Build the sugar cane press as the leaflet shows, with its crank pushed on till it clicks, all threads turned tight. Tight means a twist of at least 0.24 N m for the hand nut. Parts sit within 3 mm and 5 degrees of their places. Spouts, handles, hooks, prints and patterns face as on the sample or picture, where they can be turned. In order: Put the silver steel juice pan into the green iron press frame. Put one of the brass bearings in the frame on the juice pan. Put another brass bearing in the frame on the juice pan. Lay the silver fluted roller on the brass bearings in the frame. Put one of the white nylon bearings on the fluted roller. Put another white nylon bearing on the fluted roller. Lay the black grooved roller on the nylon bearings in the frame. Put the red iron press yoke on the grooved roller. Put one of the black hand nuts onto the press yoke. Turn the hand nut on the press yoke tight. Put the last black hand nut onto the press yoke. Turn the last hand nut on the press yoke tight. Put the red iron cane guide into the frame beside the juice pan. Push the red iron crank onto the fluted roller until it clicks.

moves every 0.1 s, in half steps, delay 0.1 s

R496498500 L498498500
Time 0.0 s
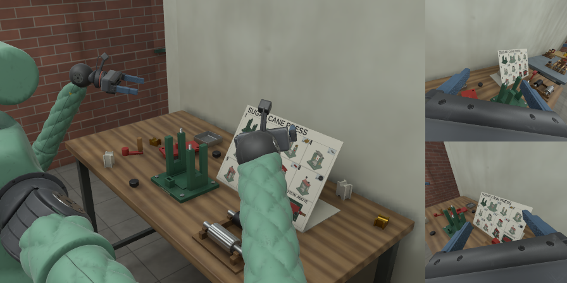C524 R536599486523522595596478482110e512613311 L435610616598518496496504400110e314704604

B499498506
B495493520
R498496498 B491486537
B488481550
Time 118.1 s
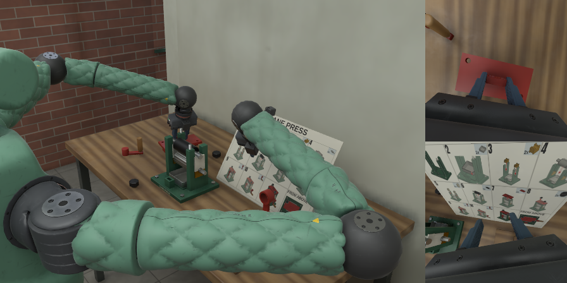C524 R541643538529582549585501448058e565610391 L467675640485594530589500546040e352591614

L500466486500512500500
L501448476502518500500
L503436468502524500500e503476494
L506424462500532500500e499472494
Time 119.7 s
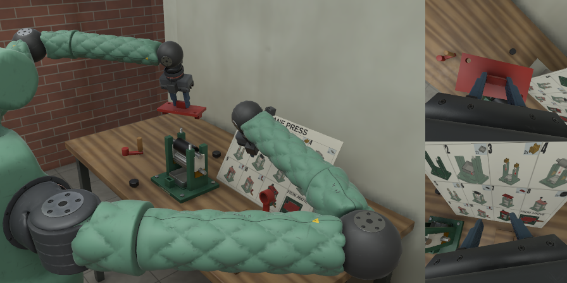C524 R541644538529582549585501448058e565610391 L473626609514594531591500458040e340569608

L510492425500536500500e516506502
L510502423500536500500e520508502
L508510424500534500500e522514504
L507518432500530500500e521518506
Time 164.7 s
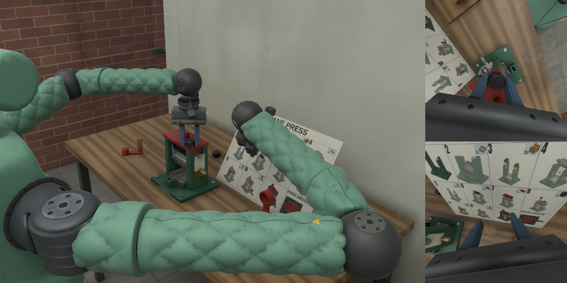C524 R541644538529582549585501448058e565610392 L483645562500600500401500517034e368606613

L496496500500604502500e512510497
L496496498500608502500
L496496500500482500504
L496498500500440498490
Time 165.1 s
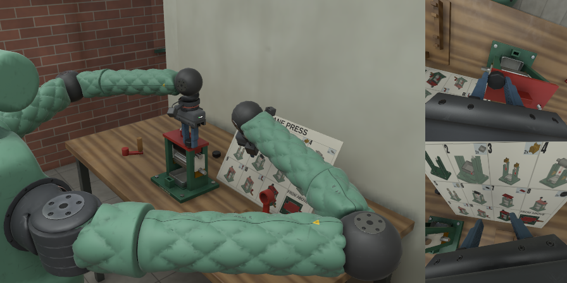C524 R541644538529582549585501448058e565611392 L483644562500600500442500581035e368608613

hold
hold
hold
L498498502500498500500
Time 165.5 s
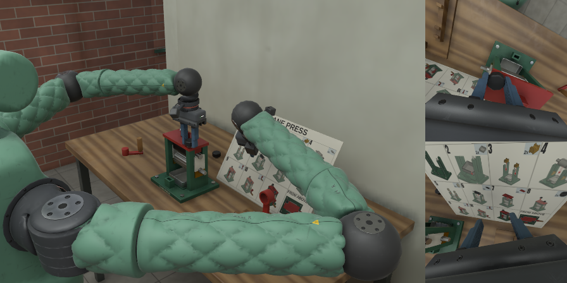C524 R541643537529582549585501448058e565611392 L482644562500600500424500565033e368608613

L498498502500500500500
L498498502500504500500
L498498502500508500500
hold
hold
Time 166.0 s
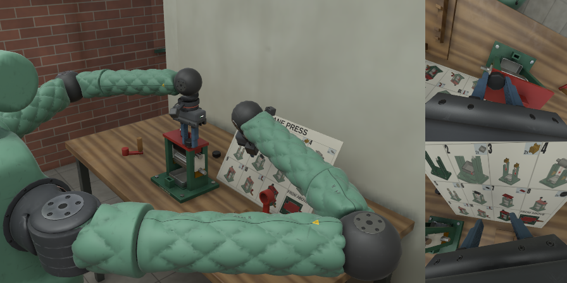C524 R541644538529582549585501448058e565611392 L482644562500600500426500567033e368608613

L496498500500500500500
hold
hold
hold
L496498500500500500515
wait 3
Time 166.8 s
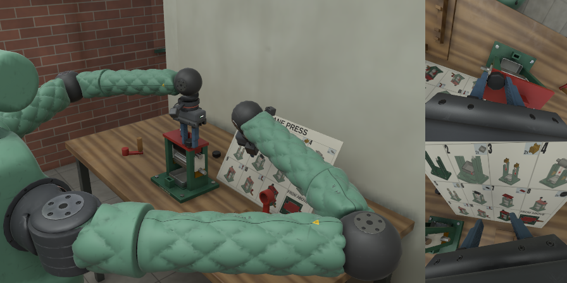C524 R541644538529582549585501448058e565611392 L482644562500600500426500567047e368608613

hold
hold
L500486500
L500474504502502500500
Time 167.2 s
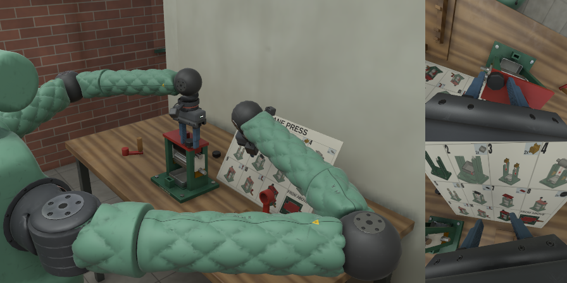C524 R541644538529582549585501448058e565611392 L482644562500600500426500567048e368608613

L501466510502498500500
L502460516500490500508
L505462527500482498500
L510472537500474498500
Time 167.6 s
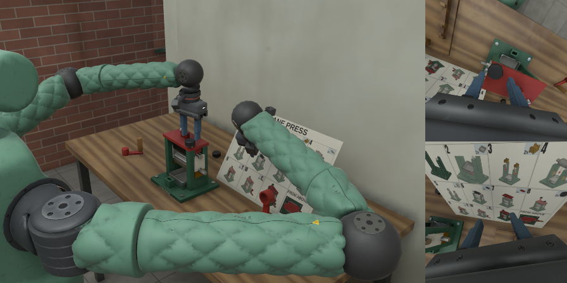C524 R541644538529582549585501448058e565611392 L484637565500600500423500564048e369605612

L513484546500468500500
L515492552500466500500
L514496554500464500500
L513498552500466500500
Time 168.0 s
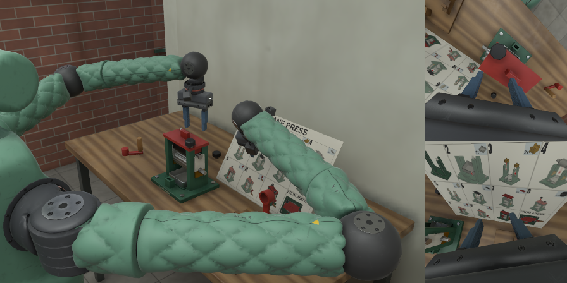C524 R541644538529582549585501448058e565611392 L487635576500600500410500543056e368603612

L514498554500464498500
L515502552502464498500
L513506550502466500500
L513510550500464500500
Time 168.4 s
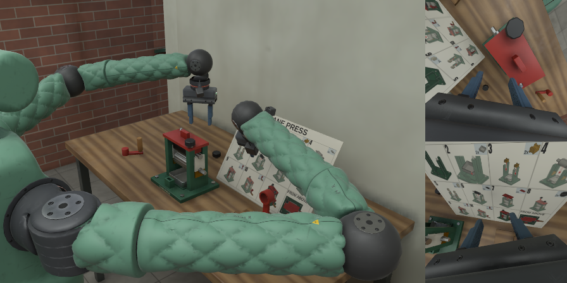C524 R541643538529582549585501448058e565611392 L491635588500600500401500517056e369603612

L513514548500464498500
L513516546500464498500
L511520545500466500500
L511524543502464500500e517510496
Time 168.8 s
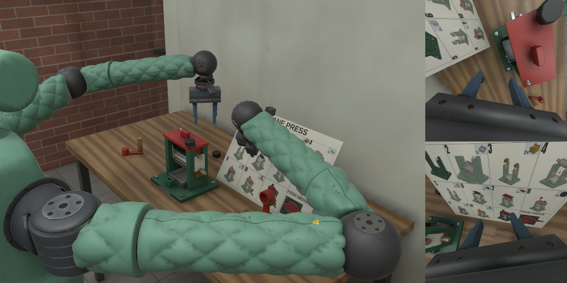C524 R541644538529582549585501448058e565611392 L495639598500600500401500489056e370604612

L510528541502464498500
L510530539500466498500
L510536541500464500500
L510538539500464500500
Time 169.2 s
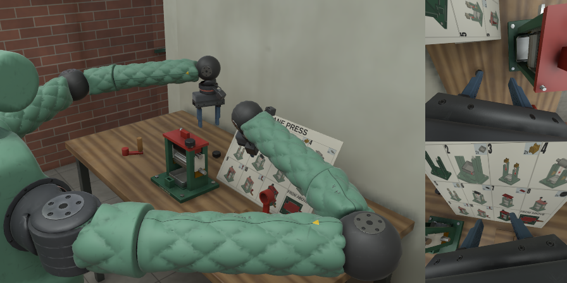C524 R541643537529582549585501448058e565611392 L498646608500600500407500463056e372606611

L510538537500464498500
L510538537502464498500
L510538535502466500500
L510538535500466500500
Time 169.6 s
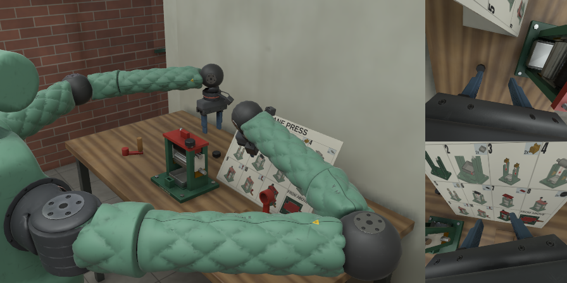C524 R541644538529582549585501448058e565611392 L501656616500600501421500439056e374610611

L508538537500464498500
L508538537500464498500
L508540537500464500500
L508540535502466500500
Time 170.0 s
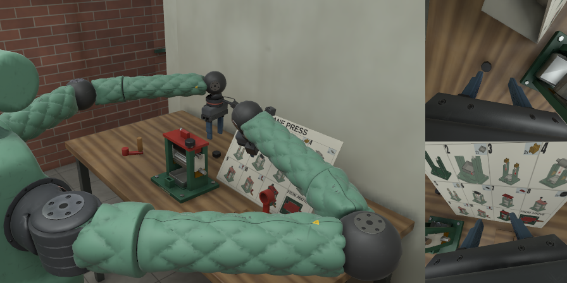C524 R541643538529582549585501448058e565611392 L504665625500600500441500419056e377615610

L509542529502470500500
L506542523500476498500
L502540516500484498500
L499534512500490500500
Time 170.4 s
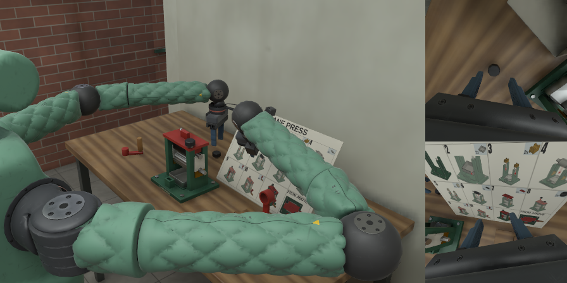C524 R541644538529582549585501448058e565611392 L506675631500600500459500409056e380619609

L499526506
L498516502
L498506500
hold
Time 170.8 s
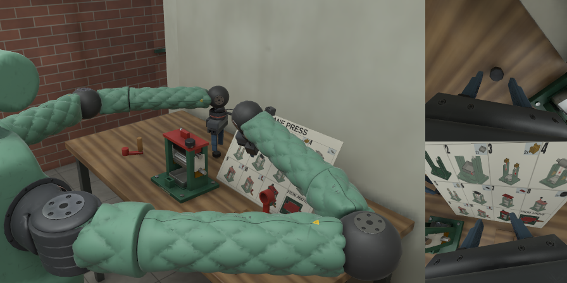C524 R541644538529582549585501448058e565611392 L507681632500600500462500408056e381623609

hold
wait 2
L496504500
L494512499
L492522497500498498500
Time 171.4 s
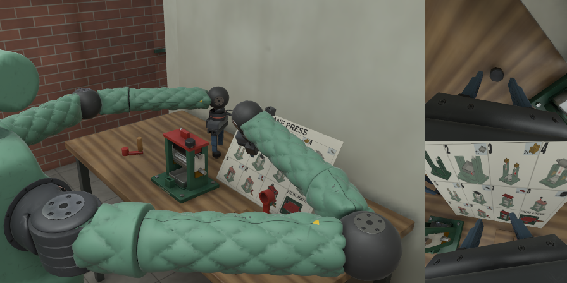C524 R541643538529582549585501448058e565611392 L506682632500600500462500408056e381623609

L490526497
L492528499
L494526499
L496518498
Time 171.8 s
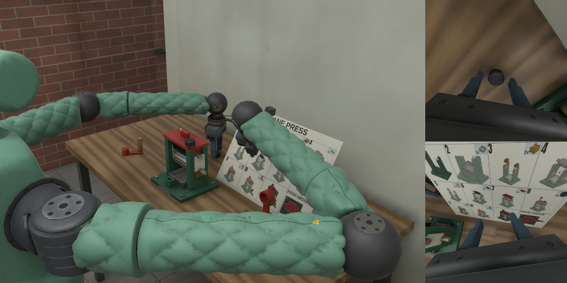C524 R541643538529582549585501448058e565611392 L505688632500600500463500407056e380626609

L498510500
hold
hold
L498496500500500500460
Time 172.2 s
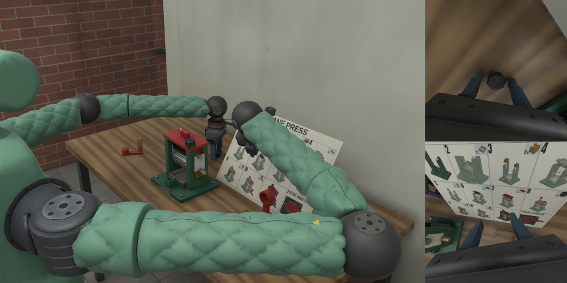C524 R541644538529582549585501448058e565611392 L505691632500600500463500407056e380628609

L498496500500500500460
L498496498500500500460
hold
L496498500500500500465
hold
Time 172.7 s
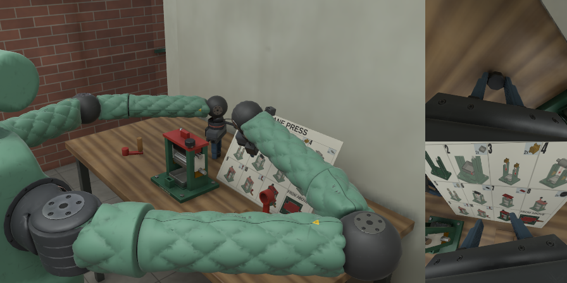C524 R541644538529582549585501448058e565611392 L505691632500600500463500407035e380628609

L496496500
L498490500
L498482500
L498472498
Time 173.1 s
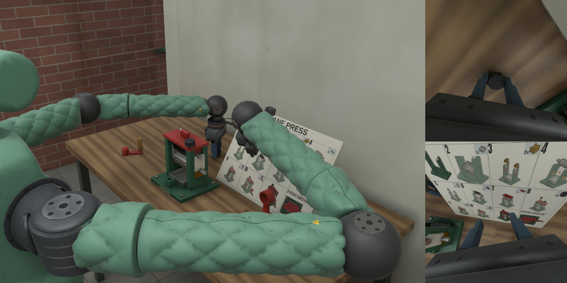C524 R541644538529582549585501448058e565611392 L505690632500600500463500407035e380628609

L496464498
L496468500
L496478500
hold
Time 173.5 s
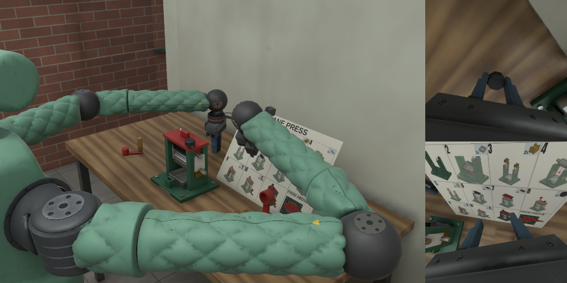C524 R541643537529582549585501448058e565611392 L505684632500600500463500407035e380625609

hold
hold
hold
L493486493500494500500
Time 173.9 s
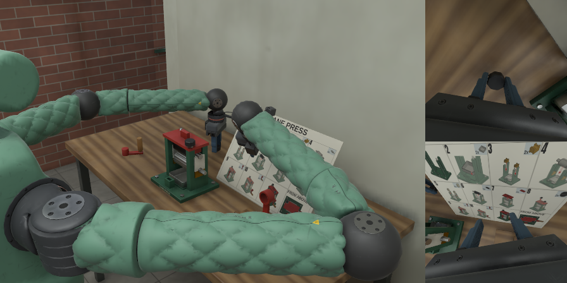C524 R541644538529582549585501448058e565611392 L505683632500600500463500407035e380624609

L485476486500488500500
L477462475500482498500
L467450466500476500500
L462438460500470500500
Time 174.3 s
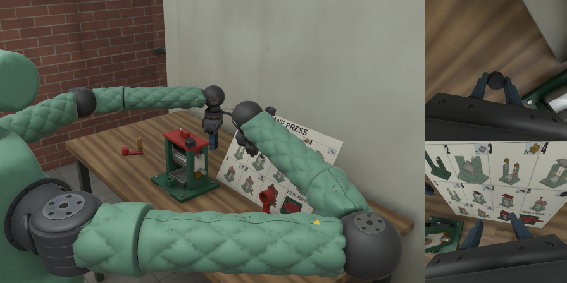C524 R541644538529582549585501448058e565611392 L502678628501600501473501404035e376622611

L460436458498466500500
L457432455498464500500
L457432455498466500500e477470506
L457432455500466502500e479468504
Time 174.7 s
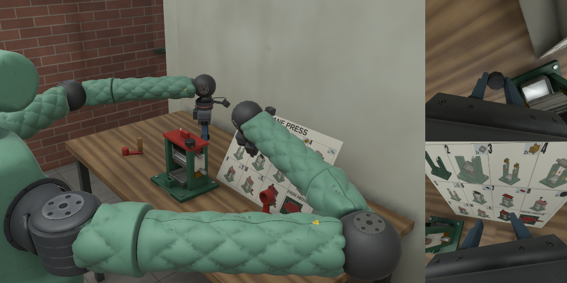C524 R541643538529582549585501448058e565611392 L493664619501600500499501400035e367617613

L459432455498466502500
L459430455498464500500
L457434455500464500500
L457432455500464500500
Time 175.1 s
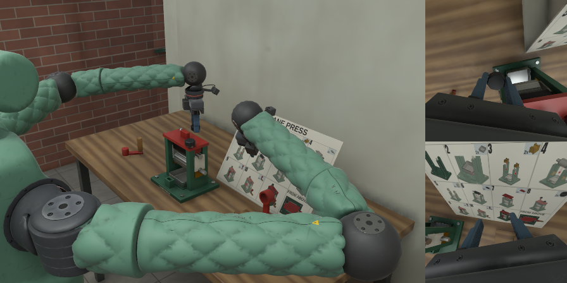C524 R541644538529582549585501448058e565611392 L484649609500600500525500403035e359609615

L459436455498466500500
L462446460498468502500
L467462466498472502500
L475482473500480500500
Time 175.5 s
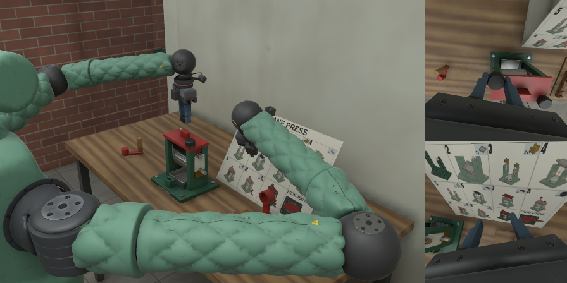C524 R541643537529582549585501448058e565611392 L476637600500600500549500413035e352603615

L482502482500488500500
L489514491
L494518495
L496514500
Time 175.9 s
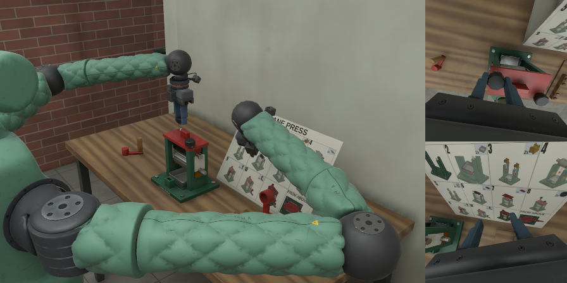C524 R541644538529582549585501448058e565611392 L473638597500600500556500417035e349603616

L496508500
hold
hold
hold
L498498500
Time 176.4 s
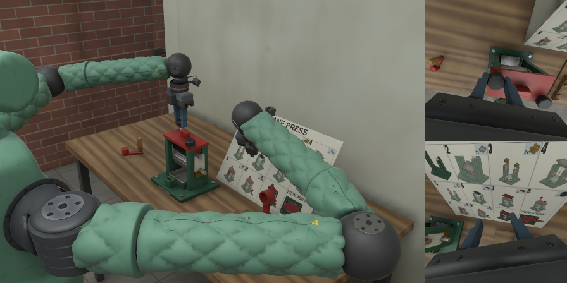C524 R541643538529582549585501448058e565611392 L472640597500600500556500417035e349604616

L498500500
L498504502
L496506500
L496508500
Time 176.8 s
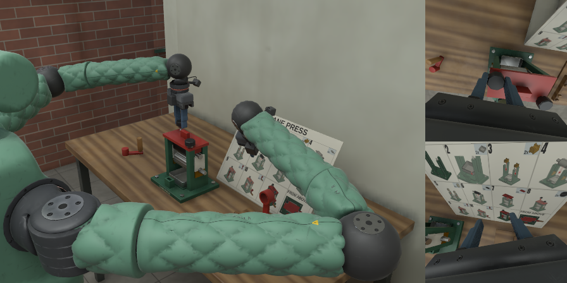C524 R541644538529582549585501448058e565611392 L473642597500600500556500417035e349604616

L498508500
L498508500
L496498500
hold
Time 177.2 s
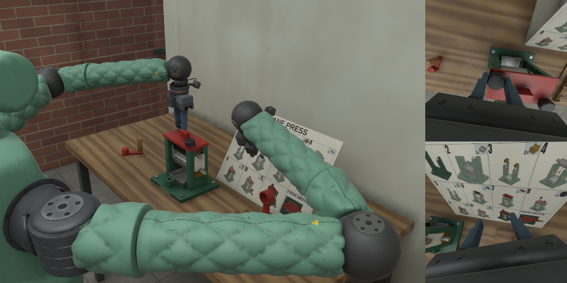C524 R541643537529582549585501448058e565611392 L473643597500600500556500417035e349605616

hold
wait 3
L498498500
L498498500500512500500
L498500500500526500500
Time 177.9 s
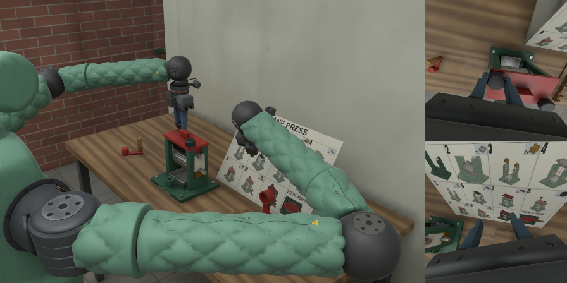C524 R541643538529582549585501448058e565611392 L473643597500600500555500416035e349605616

L498500500500546500500
L498500500500564500500
L498500500500572500500
L498500500500572500500
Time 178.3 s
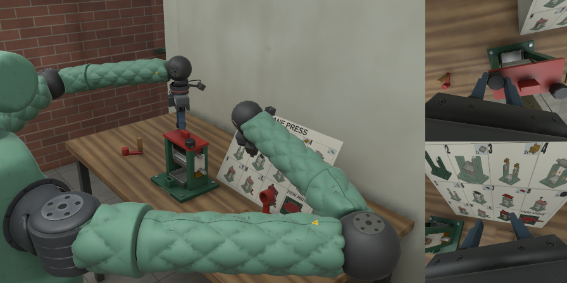C524 R541643538529582549585501448058e565611392 L473643597500600500519500402035e349607616

L498500500500572500500
L498500500500572500500
L498498500500574500500
L498498500498574500500
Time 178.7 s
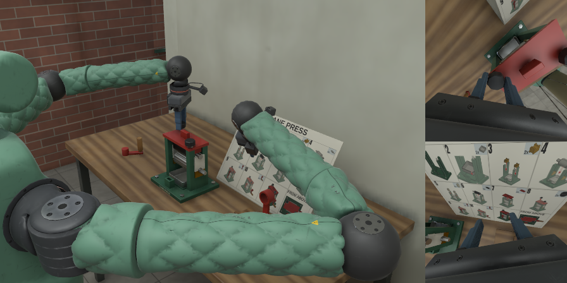C524 R541644538529582549585501448058e565611392 L473643597500600500465500406035e349608616

L498500500498574500500
L498500500500574500500
L498498500500574500500
L498500500498572500500
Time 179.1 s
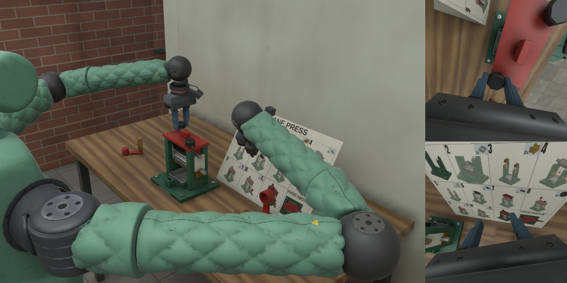C524 R541643538529582549585501448058e565611392 L473643597500600500420500439035e350610616

L498498500500572500500
L498498500500572500500
L498498500500574500500
L498500500500574500500
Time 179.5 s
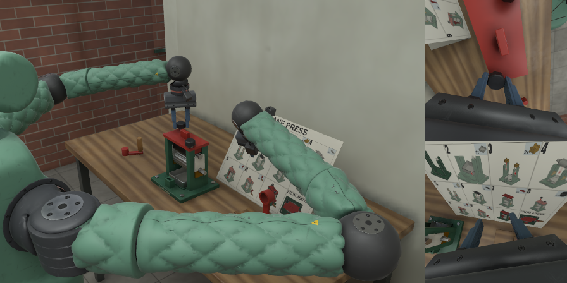C524 R541644538529582549585501448058e565611392 L473643597500600500401500490035e350612616

L498500500500574500500
L498500500500572500500
L498500500500574500500
L498500500500574500500
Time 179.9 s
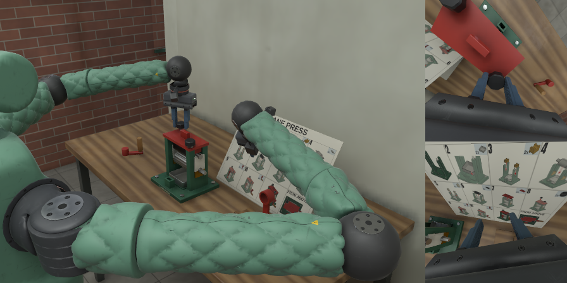C524 R541643538529582549585501448058e565611392 L473643597500600500410500544035e350613616

L498498500500572500500
L498498500500572500500
L498498500500572500500
L498498500500574500500
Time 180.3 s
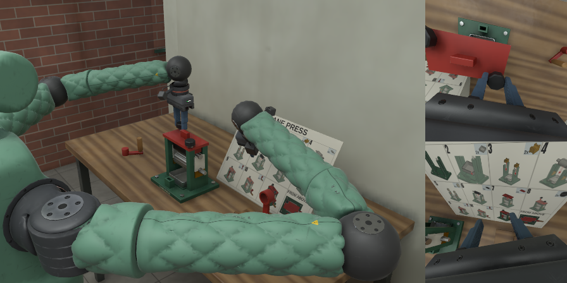C524 R541644538529582549585501448058e565611392 L473643597500600500446500584035e350614616

L498500500500574500500
L498500500500554500500
L498500500500526500500
hold
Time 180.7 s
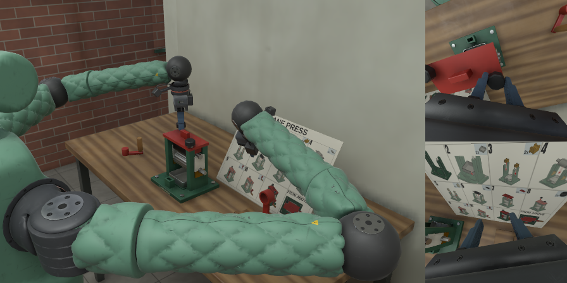C524 R541643538529582549585501448058e565611392 L473643597500600500488500599035e351615616

hold
L496498500
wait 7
L496498500500500500512
hold
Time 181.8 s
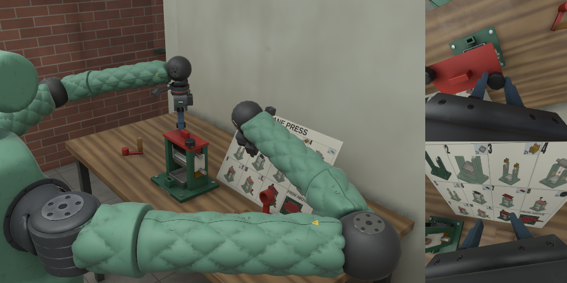C524 R541644538529582549585501448058e565611392 L473643597500600500489500599035e350615616

hold
hold
hold
L498496498500488500500e506482499
L498496498500472500500e502464498
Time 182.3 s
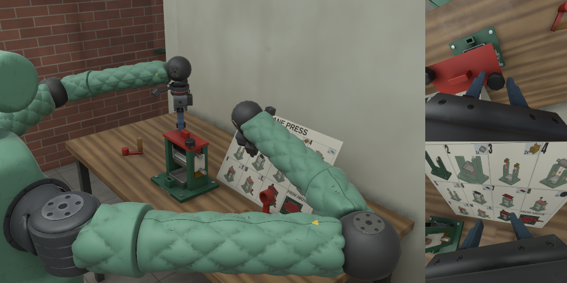C524 R541643538529582549585501448058e565611392 L472643597500600500489500599047e350615616

L498494500500444500500
L496496500500412500500
L496498500500396500500
L498498500500392500500e508494499
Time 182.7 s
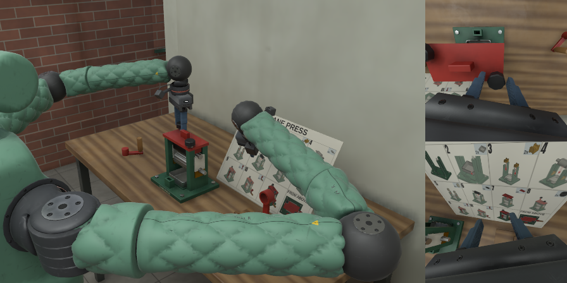C524 R541643537529582549585501448058e565611392 L473643597500600500449500586047e349609616

L498498500500394500500
L496496500500394500500
L496496500500392500500
L498496500500392500500
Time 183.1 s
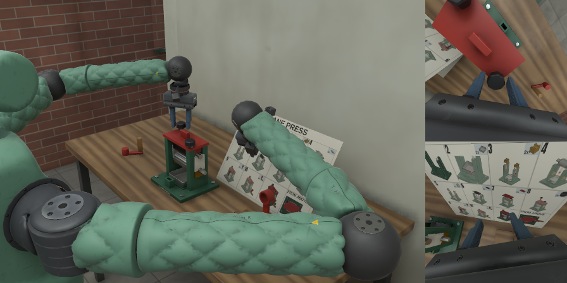C524 R541644538529582549585501448058e565611392 L472643597499600500402499521047e349608616

L498498498502392500500e506492499
L498498498502394500500
L496496500500394500500
L496496500500394498500
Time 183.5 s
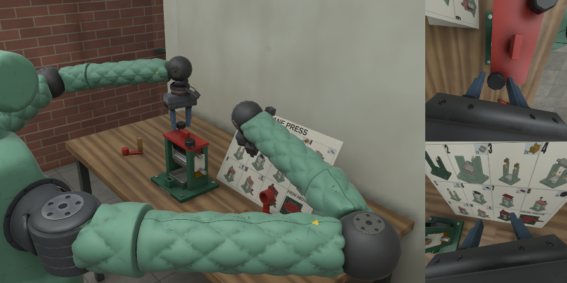C524 R541644538529582549585501448058e565611392 L473643597499600500418499442047e349605616

L498498500502394498500e506492499
L498498500500392500500
L496496498500392500500
L496496498500390500500
